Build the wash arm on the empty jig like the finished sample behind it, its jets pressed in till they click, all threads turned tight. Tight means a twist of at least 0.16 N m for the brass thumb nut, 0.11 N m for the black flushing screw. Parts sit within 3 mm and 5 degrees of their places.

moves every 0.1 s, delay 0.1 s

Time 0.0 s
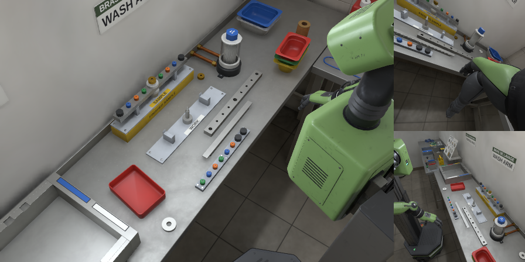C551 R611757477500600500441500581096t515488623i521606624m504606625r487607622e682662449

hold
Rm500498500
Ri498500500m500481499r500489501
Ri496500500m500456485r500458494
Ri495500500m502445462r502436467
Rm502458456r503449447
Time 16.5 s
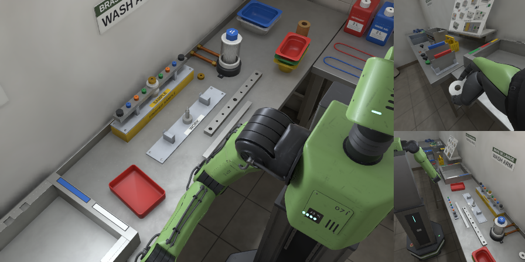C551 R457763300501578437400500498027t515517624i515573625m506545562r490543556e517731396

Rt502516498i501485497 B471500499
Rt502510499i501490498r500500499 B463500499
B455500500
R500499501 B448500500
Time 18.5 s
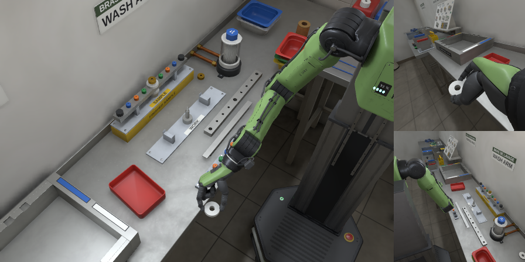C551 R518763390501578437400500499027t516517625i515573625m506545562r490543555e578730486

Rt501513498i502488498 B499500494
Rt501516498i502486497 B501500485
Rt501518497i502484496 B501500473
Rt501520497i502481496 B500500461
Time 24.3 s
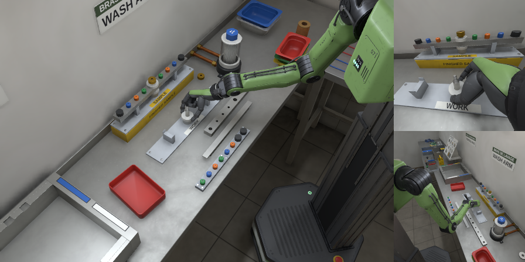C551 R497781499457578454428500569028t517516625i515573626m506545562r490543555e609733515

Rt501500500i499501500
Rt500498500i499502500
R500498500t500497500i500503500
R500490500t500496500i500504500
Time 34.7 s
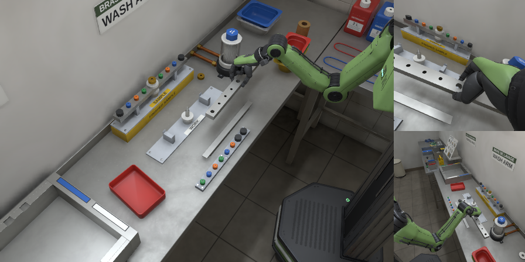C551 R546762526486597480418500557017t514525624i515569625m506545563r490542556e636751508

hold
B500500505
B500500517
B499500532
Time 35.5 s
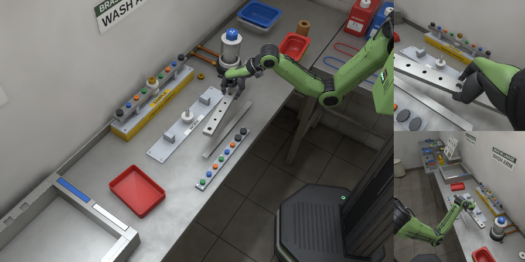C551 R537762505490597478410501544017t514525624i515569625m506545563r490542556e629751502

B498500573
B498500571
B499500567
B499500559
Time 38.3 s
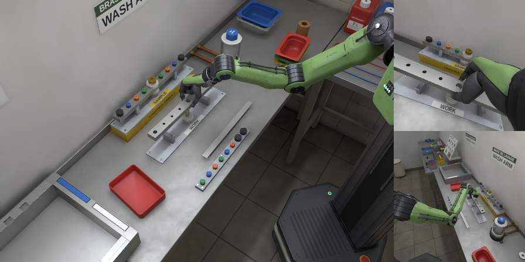C551 R497761498485597479421501562017t515525624i515569625m506545563r490543556e595737505

hold
hold
hold
hold
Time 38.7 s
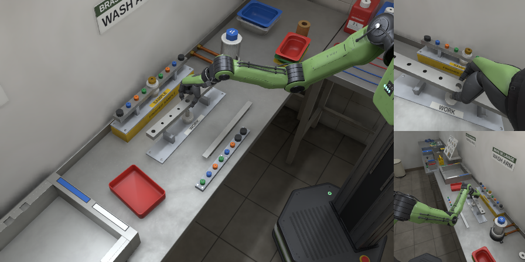C551 R497762498484597479421500562017t515525624i515569625m506545563r490543555e595737505

hold
hold
R501498499
hold
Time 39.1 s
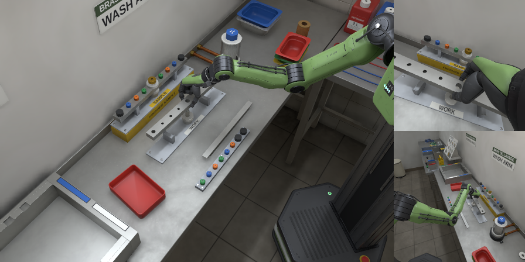C551 R497762498484597479421500562017t515525624i515569625m506545563r490543555e595737505

hold
hold
R500501500
R500505500501499500500
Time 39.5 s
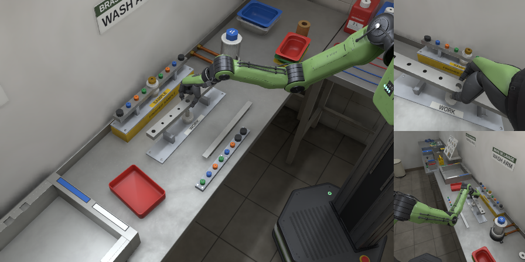C551 R497762498484597479421500562017t515525624i515569625m506545563r490543555e595737505

R499509500501498500500
R499511500501498499500
R500513500
R501514499500499500500
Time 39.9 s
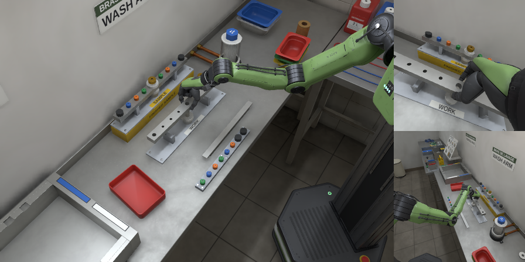C551 R497767499486597480420500560017t515525624i515569625m506545563r490543555e595737505

R501514499
R501512500500499500500
R500510500
R500510500500499500500
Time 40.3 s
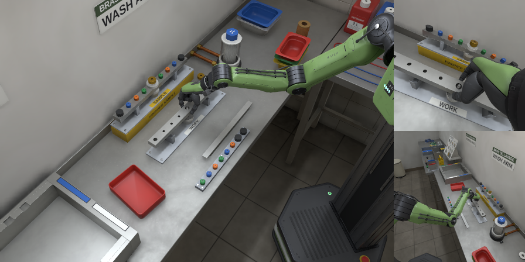C551 R497773499486597480419501559017t515525624i515569625m506545563r490543555e597738505

R500508499
R501507499500499501500
R501505500
R500504500500499500500
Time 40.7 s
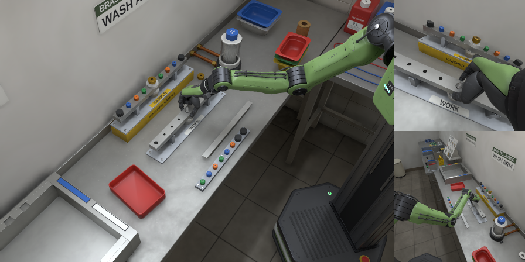C551 R497777498486597480418500558017t515525624i515569625m506545563r490543555e597739504

R500501500
hold
hold
R500500500t501521494i503478494
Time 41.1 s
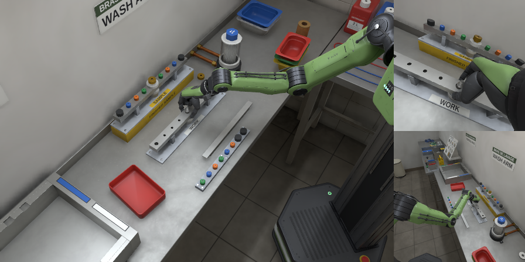C551 R497778498486597480418500557017t516525624i515569625m506545563r490543555e598739504

R500501499t499500500i500499500
Rt500499500i500501500
Rt500497500i500502500
R501500500t501497500i501503500
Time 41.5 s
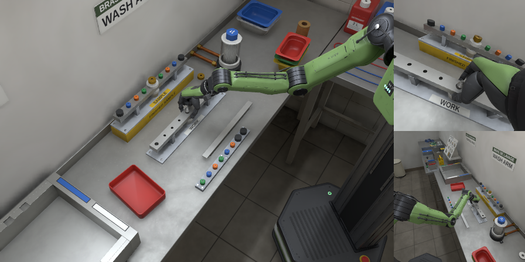C551 R497778498486597480418500557020t515522624i514571626m506545563r490543555e597739504

R501498500t501492500i501507500m500499503r500499502
R500490500500501500500t500488500i501514500m500500506r500499505
R501481500t500491500i500509500m500498507r500499505
R505470500500502500500m500500506r500499505
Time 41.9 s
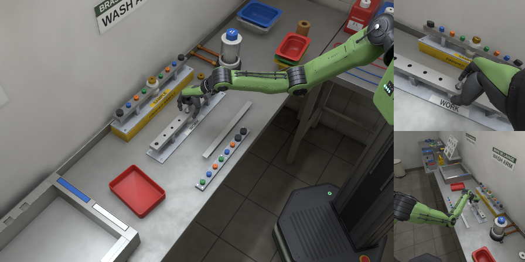C551 R497775498486597480418500558034t515513624i515581626m506544567r490542559e597739504

R512465499500503500500t500499500i500499500m500500505r500499505
R526469498500504500500r500499504
R540479497500504499500t500501500m500500502r500499503
R544487497500503499500m500500501r500499502
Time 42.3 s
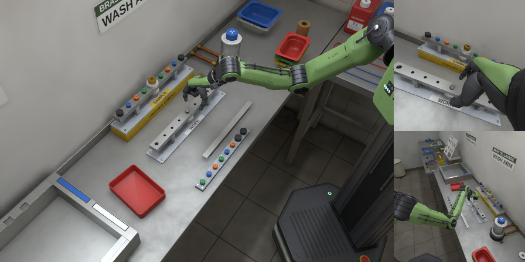C551 R505762498484597480421500562037t515511624i515582626m506544573r490541564e599740507

R540492497500502500500
R533495497
R527496497500501499500
R521497498500501499500
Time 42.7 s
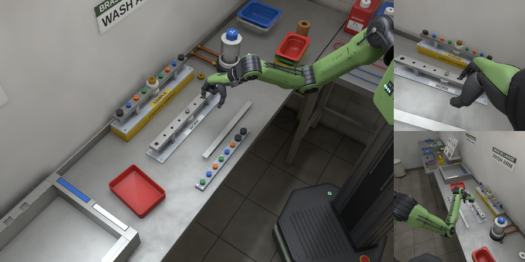C551 R521758497483597481423499564037t515511624i515582626m506544574r490540566e610745513

R516498498
R509499499
hold
hold
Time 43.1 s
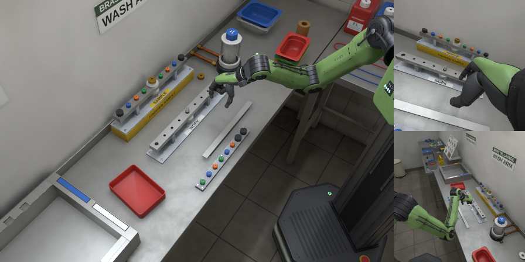C551 R527757497484597481424500565037t515511624i515582626m506544574r490540566e614746515

hold
hold
hold
B503500503
B512500513
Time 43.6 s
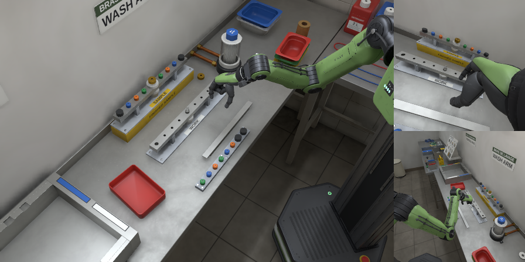C551 R527758497484597481424500565037t515511624i515582626m506544574r490540566e614746514

R499501499 B525501528
B538501543
R495503497 B549502553
B557503562
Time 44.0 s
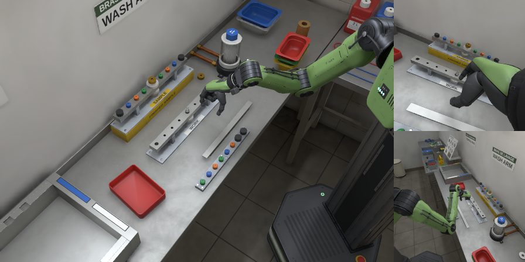C551 R515757483485597480419500559037t515511624i515582626m506544574r490540566e601747507

R499500498 B561504568
B562504568
B561504566
B557503561
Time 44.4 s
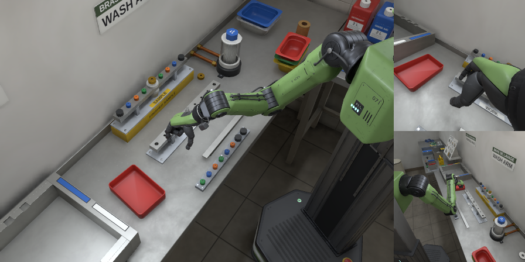C551 R487758441490597477409500542036t515511624i515582626m506544574r490540566e567747482

B550503554
B540502543
B529501531
B516501515
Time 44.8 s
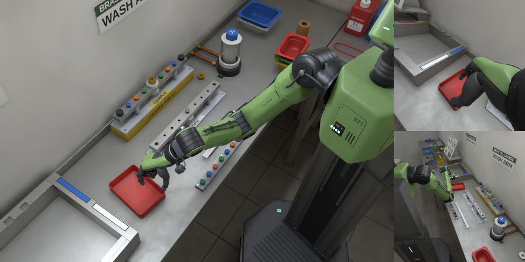C551 R470758402494597476403500526036t515511624i515582626m506544574r490540566e543747456

R502498503 B504501503
B499501491
B499501481
B500501472
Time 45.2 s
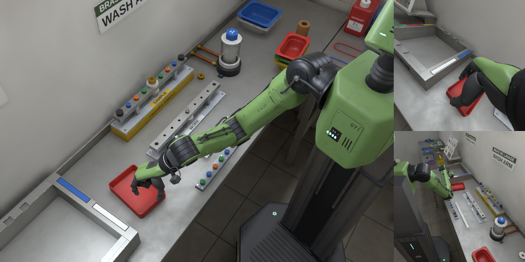C551 R468758398494597476403500524036t515511624i515582626m506544574r490540566e539746452

R499501499 B500501463
B500501454
R501500502 B500501446
B500501439
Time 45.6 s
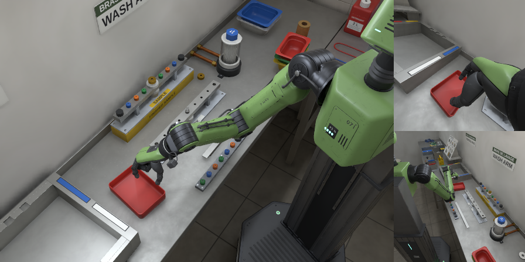C551 R466758414492597477406500535036t515511624i515582626m506544574r490540566e543746461

R500500501500501500500 B500501433
B501501428
B501501424
B500501421
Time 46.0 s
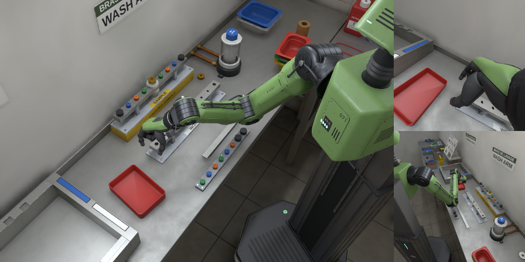C551 R468758446487597479415500553036t515511624i515582626m506544574r490540566e552746477

B500501419
B500501419
B501501419
B501501421
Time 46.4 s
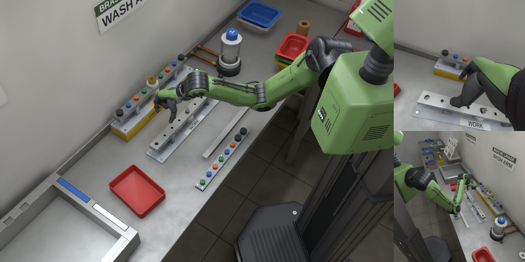C551 R478758483482597483430500572036t515511624i515582626m506544574r490540566e567746492

B501501424
B500501428
R501499500 B500501433
B501501439
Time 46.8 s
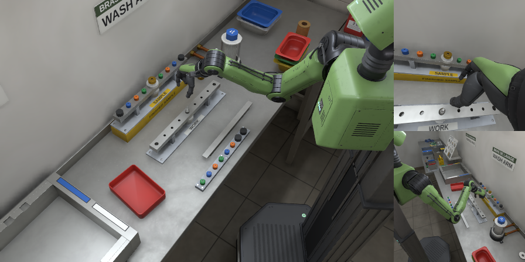C551 R495758514479597487449500586036t515511624i515582626m506544574r490540566e584746503

B501501447
B501501454
R499500500 B501501463
B501501472
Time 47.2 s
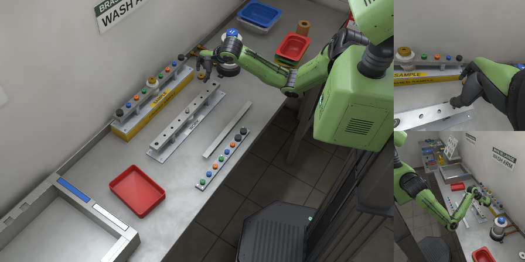C551 R512758534477597491464500593036t515511624i515582626m506544574r490540566e598746508

R499500499 B500501481
R499500499500499500500 B500501491
hold
hold
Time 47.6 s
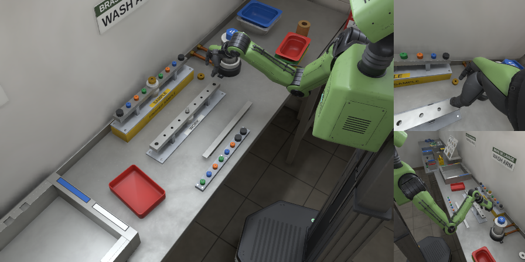C551 R519758540476597492469500595036t515511624i515582626m506544574r490540566e603746510

hold
R500500500
hold
hold
R496495508502501503500t500496500i500504500 B500500500
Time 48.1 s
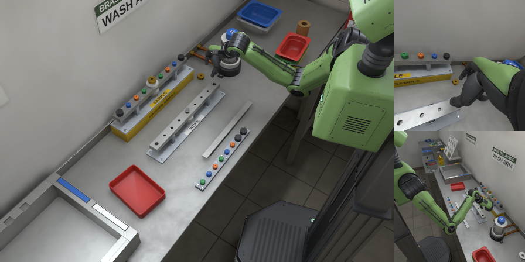C551 R518758540477597492469500595036t515511624i515582626m506544574r490540566e602747510

R491489518504502506500
R488484525505503509500
R488482529505504510500
R489481530505504511500
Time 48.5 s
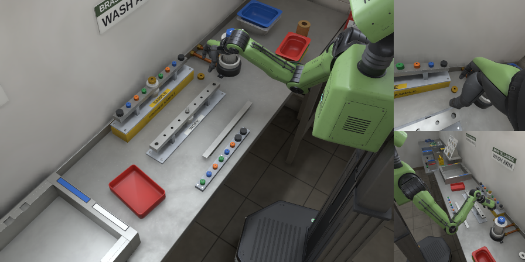C551 R515754547469595498471493596042t515508624i515586626m506544574r490540566e602744513

R490480530505504511500
R492480531505504510500
R493482532505504510500
R496484534505504509500
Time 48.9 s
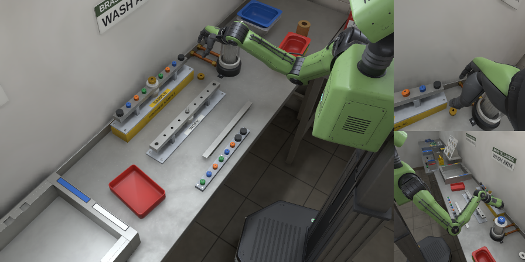C551 R510745560455589507479482596042t515508624i515586626m506544574r490540566e603740520

R500486536504505508500
R503489537503506508500
R506492537502507507500
R509495537501507506500
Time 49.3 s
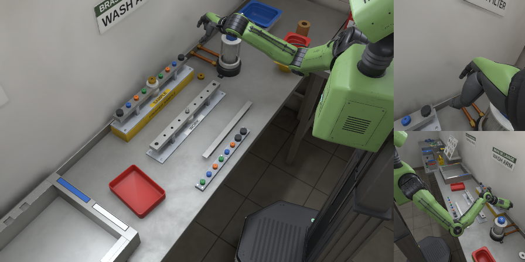C551 R509739576445582516489475596042t515508624i515586626m506544574r490540566e605735527

R511497537501507505500
R514498536501507504500
R516499536501508504500
R517500535500508504500
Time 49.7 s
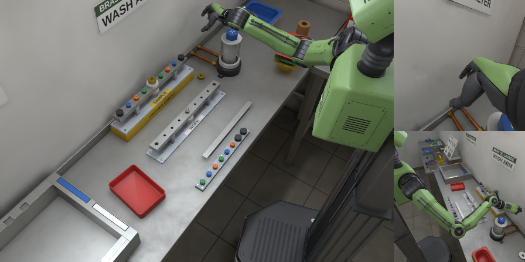C551 R513738592441577523501473596042t515508624i515586626m506544574r490540566e608730532

R518500534500508504500
R520501534500508503500
R521503533500508503500
R523504531499508503500
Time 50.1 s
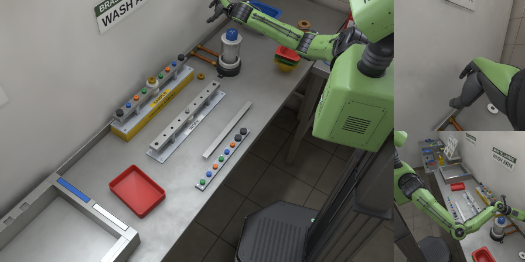C551 R520738607440574530514473595042t515508624i515586626m506544574r490540566e611725537

R524506529499508502500
R525508528499508502500
R526510527498509502500
R527513524497509501500
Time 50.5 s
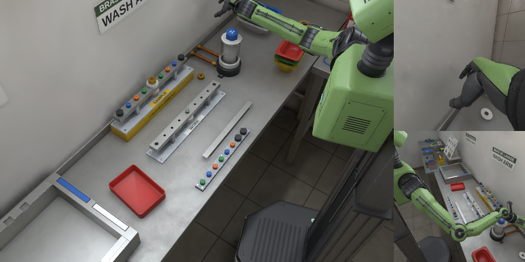C551 R530741620441572536526476593042t515508624i515586626m506544574r490540566e615721540

R527516522497509501500
R527520518497508502500
R527523515496508503500
R525527510495509503500
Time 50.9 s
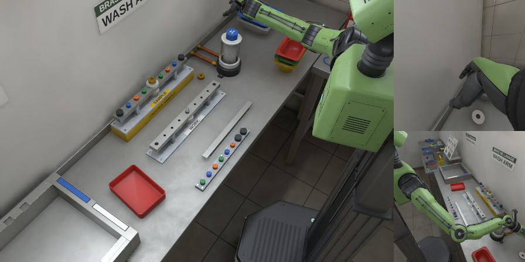C551 R542748630444572540539481590042t515508624i515586626m506544574r490540566e617720541

R521529505494509503500
R518532499494508503500
R514532495494507503500
R511529494494506503500
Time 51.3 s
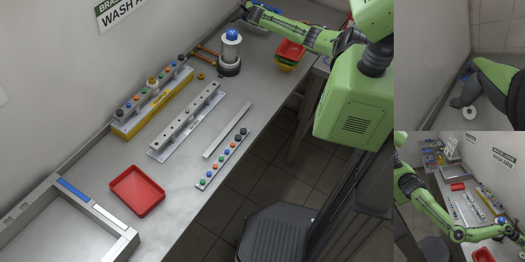C551 R551761632445573541550490586042t515508624i515586626m506544574r490540566e618722540

R507524493495505502500
R505519493496504501500
R504514495497503501500
R502507498
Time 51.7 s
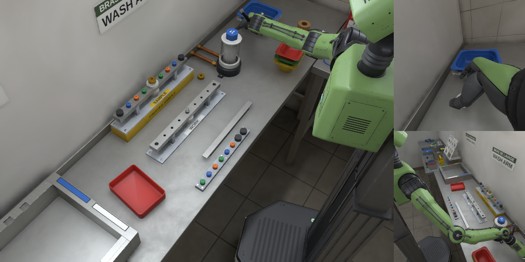C551 R555772630446574539557498582042t515508624i515586626m506544574r490540566e617725537

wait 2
R500500499
hold
R500501500
R500510500500497500500
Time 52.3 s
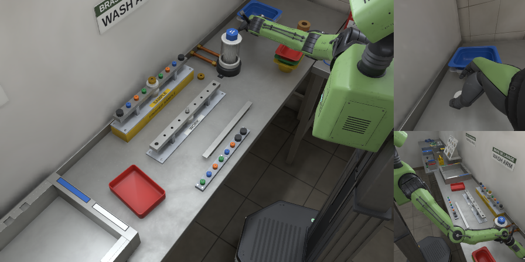C551 R555774629446574539558500581042t515508624i515586626m506544574r490540566e617725537

R500520500500494500500
R501524501500494500500
R501522501500494500500
R501518501500495500500
